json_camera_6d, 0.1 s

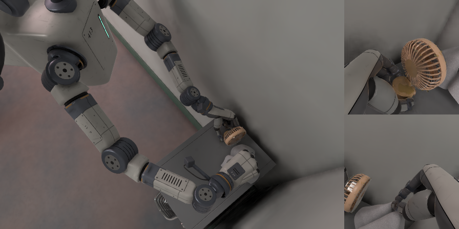R 237 133 719, 50 -4 87, 63 -67 -39, 0, tips 19 38 125, 17 51 126, 6 45 63, -10 43 56, -22 42 51. L 222 84 860, 29 91 29, -96 29 2, 25, tips 15 -18 124, 14 -71 125, 6 -45 62, -10 -43 56, -22 -42 51. Camera 855, -7 -39 -92
{"right": {"position": [0.237, 0.133, 0.719], "rotation": [-0.597, -0.741, 0.308, 0.630, -0.670, -0.391], "gripper": 0.000, "thumb": [0.019, 0.038, 0.125], "index": [0.017, 0.051, 0.126], "middle": [0.006, 0.045, 0.063], "ring": [-0.010, 0.043, 0.056], "little": [-0.022, 0.042, 0.051]}, "left": {"position": [0.222, 0.084, 0.860], "rotation": [0.063, 0.281, -0.958, -0.956, 0.294, 0.024], "gripper": 0.025, "thumb": [0.015, -0.018, 0.124], "index": [0.014, -0.071, 0.125], "middle": [0.006, -0.045, 0.062], "ring": [-0.010, -0.043, 0.056], "little": [-0.022, -0.042, 0.051]}}

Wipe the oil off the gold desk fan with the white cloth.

{"right": {"position": [0.234, 0.131, 0.715], "rotation": [-0.636, -0.696, 0.334, 0.593, -0.717, -0.366], "gripper": 0.000, "thumb": [0.021, 0.077, 0.103], "index": [0.026, 0.015, 0.102], "middle": [0.006, 0.045, 0.062], "ring": [-0.010, 0.043, 0.056], "little": [-0.022, 0.042, 0.051]}, "left": {"position": [0.222, 0.084, 0.860], "rotation": [0.062, 0.281, -0.958, -0.956, 0.294, 0.024], "gripper": 0.010, "thumb": [0.017, -0.043, 0.118], "index": [0.018, -0.047, 0.118], "middle": [0.006, -0.045, 0.062], "ring": [-0.011, -0.043, 0.056], "little": [-0.022, -0.042, 0.051]}}
